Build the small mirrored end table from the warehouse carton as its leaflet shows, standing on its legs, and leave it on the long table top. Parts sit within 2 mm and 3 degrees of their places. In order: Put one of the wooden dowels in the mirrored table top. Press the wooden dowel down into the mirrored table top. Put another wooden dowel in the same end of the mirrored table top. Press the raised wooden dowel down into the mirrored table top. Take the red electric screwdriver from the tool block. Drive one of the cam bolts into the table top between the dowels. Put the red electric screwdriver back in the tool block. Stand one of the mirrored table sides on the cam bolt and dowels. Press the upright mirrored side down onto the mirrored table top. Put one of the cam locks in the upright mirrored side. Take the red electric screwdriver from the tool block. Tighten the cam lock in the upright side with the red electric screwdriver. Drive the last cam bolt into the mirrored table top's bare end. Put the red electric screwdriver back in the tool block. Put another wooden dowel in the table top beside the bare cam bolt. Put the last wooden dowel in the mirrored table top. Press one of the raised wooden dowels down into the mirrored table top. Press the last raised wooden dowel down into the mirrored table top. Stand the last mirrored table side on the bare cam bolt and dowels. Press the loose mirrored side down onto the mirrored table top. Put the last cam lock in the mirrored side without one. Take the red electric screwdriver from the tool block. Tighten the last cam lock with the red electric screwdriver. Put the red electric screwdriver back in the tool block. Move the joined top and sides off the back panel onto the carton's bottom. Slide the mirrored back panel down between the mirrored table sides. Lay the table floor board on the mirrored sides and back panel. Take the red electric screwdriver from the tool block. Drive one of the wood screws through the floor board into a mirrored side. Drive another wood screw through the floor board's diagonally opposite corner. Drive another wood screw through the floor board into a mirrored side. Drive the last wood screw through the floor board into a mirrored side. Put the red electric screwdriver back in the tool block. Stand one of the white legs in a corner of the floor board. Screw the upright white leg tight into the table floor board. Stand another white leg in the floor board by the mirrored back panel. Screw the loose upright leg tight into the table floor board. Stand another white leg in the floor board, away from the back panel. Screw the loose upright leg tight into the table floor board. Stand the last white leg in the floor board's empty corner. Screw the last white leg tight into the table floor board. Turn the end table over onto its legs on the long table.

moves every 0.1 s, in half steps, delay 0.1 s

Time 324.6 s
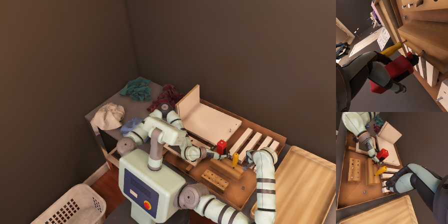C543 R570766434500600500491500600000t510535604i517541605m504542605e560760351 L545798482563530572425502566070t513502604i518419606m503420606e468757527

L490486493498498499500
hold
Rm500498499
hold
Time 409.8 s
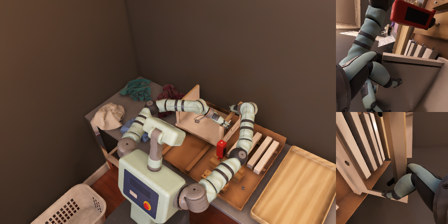C543 R578792550532582548420496559035t512516605i517563606m503563605e560773450 L555790521550584522432522570034t513484604i517437606m503438605e447766542

R497506496 L499506497
R497508496
L498504499
R499504497
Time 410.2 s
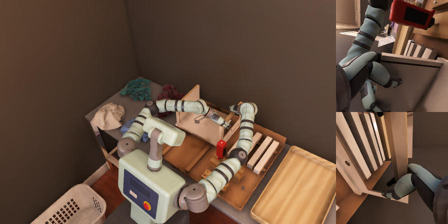C543 R578793550531582548420496559035t512516605i517563606m503563605e560773450 L555791521550584522432522570034t513484604i517437606m503438605e447766542

hold
hold
R496498494e501496498 L495494497i501501499
R495490488 L489486495
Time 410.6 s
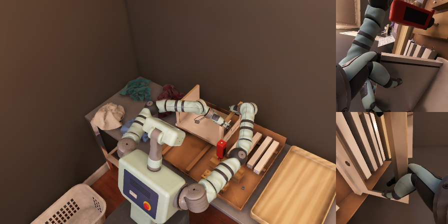C543 R578793550531582548420496559035t512516605i517563606m503563605e560773450 L555791521550584522432522570034t513484604i517437606m503438605e447766542

R489474481 L483470489
R482462473 L473456487
R479450465 L460446487
R478442458500500504500 L451444491
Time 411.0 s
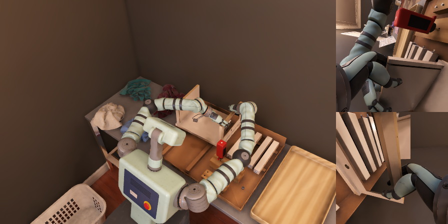C543 R575787546532582548420496559035t512516605i517563606m503563605e565771444 L550784519550583522432522570034t513484604i518437605m503437605e442761543

R484442447498500508500 L438448507i499502500
R492444436496502512500 L425460525e432486515
R502448420496504518500 L416476543
R507454410495502520500 L413486555
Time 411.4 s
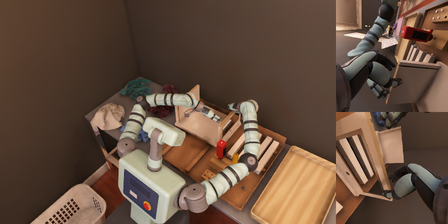C543 R573776535528583547421493560035t512516605i517563606m503563605e570767436 L538775521551583522432522570034t513484604i518438605m503437605e432757545

R509460406493502519500 L413496562
R507466405491504518500 L414502565498500504500
R506472402490504515500e519484429 L414510565495494506500
R502478401489502513500e515484425 L413514562491486509500e422502490
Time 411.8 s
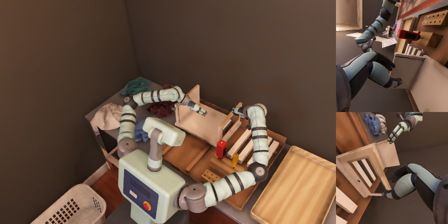C543 R574767515519588543424485563035t512516605i517563606m503563605e576765420 L519773534550584522432522570034t513484604i517438605m503437605e412759547

R499488399488502510500 L412514552485478517500
R497496398485502508500 L406512541481470524500
R497504398484502505500 L402508523479464525500
R493512401483504503500 L400498508478464527500
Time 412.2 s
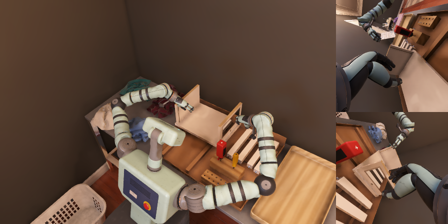C543 R574765493514593535427486566035t512516605i517563606m503563605e579762401 L499777545537591520420521556034t513484604i517438605m503437605e395758544

R490518408482504500500 L399486497479468525500
R489518419483502498500 L400476490480470522500
R491514437485502499500 L400466490484474519500
R494510459489502499500 L401458493485478517500
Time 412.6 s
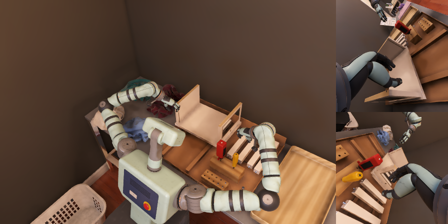C543 R572769473515596524429494570035t512516605i517563606m503563605e577760383 L477775545517598512406513531034t513484604i517438605m503437605e379753536

R498506481 L403452497486482515500
L409452499489484513500
L432462502493490510500
L454472502495494506500
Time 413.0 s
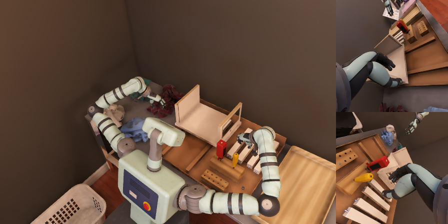C543 R572771468516597519429497571035t512516605i517563606m503563605e576759379 L456765544506600505401505515034t513484604i517438605m503437605e367751526

L466476501496496504500
L466476501497496505500
L466478501497494505500e495506502
R497496496 L470480501e497510505
